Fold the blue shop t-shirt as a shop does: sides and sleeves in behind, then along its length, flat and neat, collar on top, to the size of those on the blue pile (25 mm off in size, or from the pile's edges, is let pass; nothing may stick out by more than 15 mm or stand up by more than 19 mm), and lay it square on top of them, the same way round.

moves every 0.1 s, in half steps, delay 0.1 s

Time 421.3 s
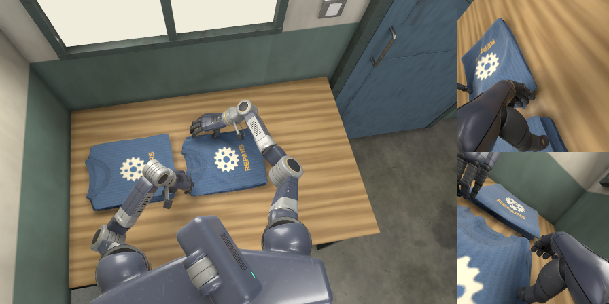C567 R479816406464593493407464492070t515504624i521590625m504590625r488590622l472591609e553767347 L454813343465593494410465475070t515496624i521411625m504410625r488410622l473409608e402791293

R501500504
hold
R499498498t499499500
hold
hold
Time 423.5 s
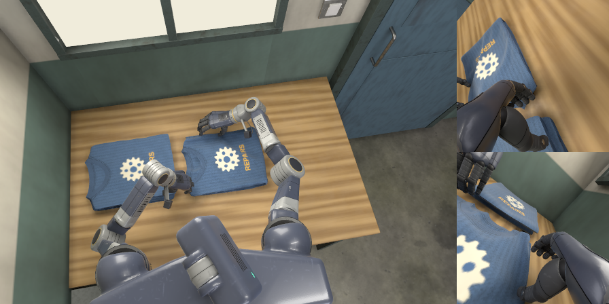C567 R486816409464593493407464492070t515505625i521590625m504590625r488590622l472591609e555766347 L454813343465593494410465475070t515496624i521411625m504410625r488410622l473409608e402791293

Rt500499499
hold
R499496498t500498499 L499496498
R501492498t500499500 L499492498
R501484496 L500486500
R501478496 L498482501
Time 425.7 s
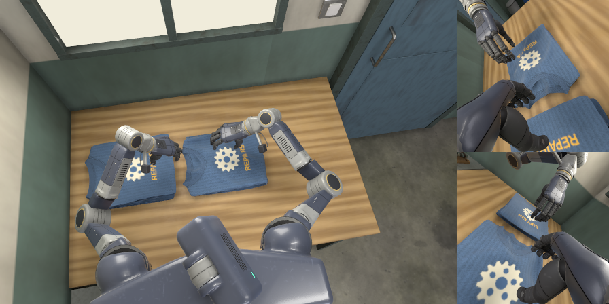C567 R502796383480598497403479491070t515504624i521590625m504590625r488590622l472591609e585765333 L444793370484599496406484470070t515496624i521411625m504410625r488410622l473409608e393773308

R498492451500500494500 L505496542503500495500
R494492452500500494500 L509496543500500494500
R489492451502500493500e513492493 L513496544502500493500
R485492448502500493500e512486497 L517496543503500495500
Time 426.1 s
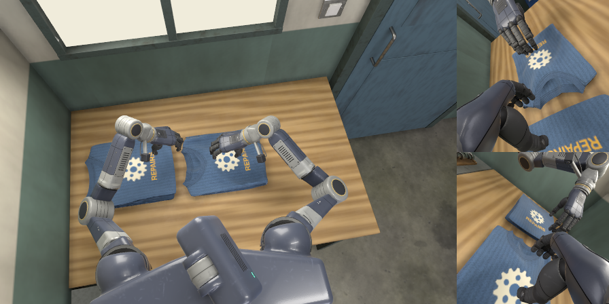C567 R502795373485599497402485491070t515504624i521590625m504590625r488590622l472591609e589766329 L446793380488599497405488470070t515496624i521411625m504410625r488410622l473409608e396770313

R481494451500500494500e508492498 L519496541503500495500
R480496454500500494500 L518498539501500496500
R479496460500500494500 L517500535501498496500
R480496464 L517498527503500495500
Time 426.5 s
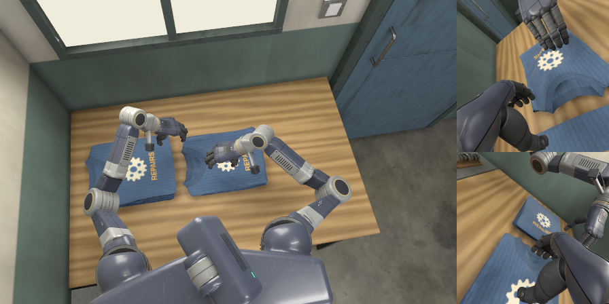C567 R498794363490600499401490492070t515504624i521590625m504590625r488590622l472591609e591764328 L450792390492600498405492469070t515496624i521411625m504410625r488410622l473409608e400766319

R484498471501498496500 L514498521
R488498476 L510498516501500498500
R490498484 L509498510
R493500489 L505498505
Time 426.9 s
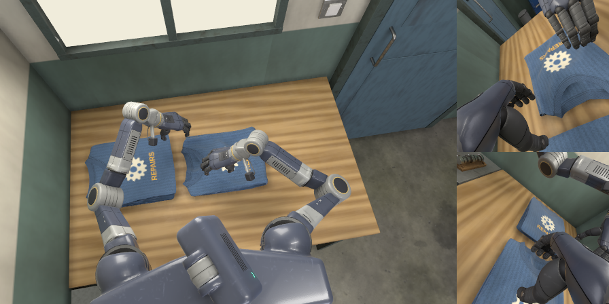C567 R495793357493600499401493491070t515504624i521590625m504590625r488590622l472591609e590763329 L453792394494600499405494470070t515496624i521411625m504410625r488410622l473409608e404764322

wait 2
R499498498 L499500498
hold
Rt500505500i500495500m500496500r500496500l500496501 Lt500495500i500504500m500504500r500504500l500504501
R497500497m500495500r500495500 L501500498i500505500m500505500r500505500
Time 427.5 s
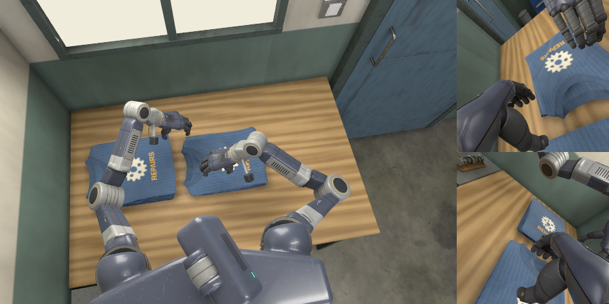C567 R494794357493600499401493491070t515504624i521590625m504590625r488590622l472591609e590763329 L453792395494600499405494469070t515496624i521411625m504410625r488410622l473409608e404764323

R495502495499500498500t500505500i500498500m500499500 L504502499t500497500i499500500m500501500
R490504494t500515500i500493500m500496500 L508504500499500498500t501489500i499504500m500502500l499499499
R486506493t500501500i500499500m500498500 L513508501t500499500i500501500
R480510489501500498500t500497500 L517510504
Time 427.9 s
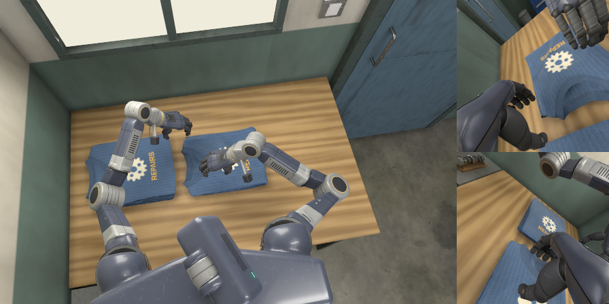C567 R493794356494600498401494491058t515512624i521585625m504586625r488585622l472587610e589763330 L455793395495600499405495469061t515490624i521414626m504414625r488415622l473416611e405764323

R478512487 L522514505501502498500
R476516488 L524518504
R474518486501500498500e485500514 L524520504501502498500
R474520486 L522520505
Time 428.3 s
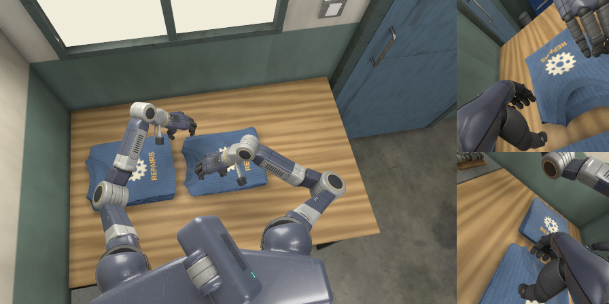C567 R489797354495600499401495491059t515510624i521584625m504584625r488585622l472587610e587764332 L459797397496600499405496470060t515490624i521415625m504415625r488415622l473417611e408765324

R477520490501500498500 L519520503501502498500
R479520491499502498500 L519522503
R481522490499500498500 L519522503499502498500
R483524490501500498500 L515524502499504498500
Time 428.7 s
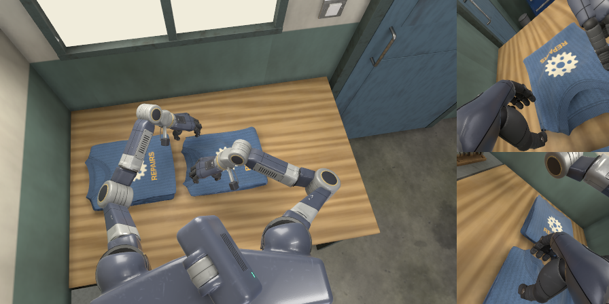C567 R484802352497600499400497491060t515509624i521584625m504584625r488585622l472587610e583765335 L464801398498600500404498472060t515490624i521415625m504415625r488415622l473417611e411767325

R485522491501500498500 L515524500
R486522493501500498500 L513524501501502498500
R488524495501500498500 L510524499
R491526496 L508526498
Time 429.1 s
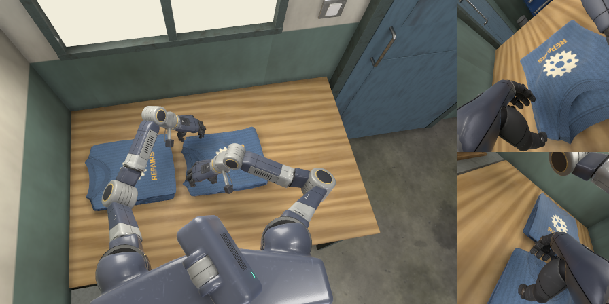C567 R480807351499600500400499491060t515509624i521584625m504584625r488585622l472587610e580767336 L467807399499600499404499474060t515490624i521415625m504415625r488415622l473417611e414768325

R493526496 L506526498
R493526496e494506500 L506526498
R495524497 L504524499502500499500
R498520499 L502520499
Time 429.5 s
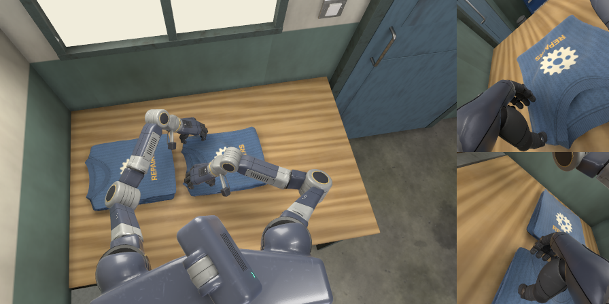C567 R478813350500600500400500491060t515509624i521584625m504584625r488585622l472587610e578769335 L469813399499600499403499474060t515490624i521415625m504415625r488415622l473417611e416770325

R498516499 L501516498
R499510498 L501510498
R499506498
L499500498
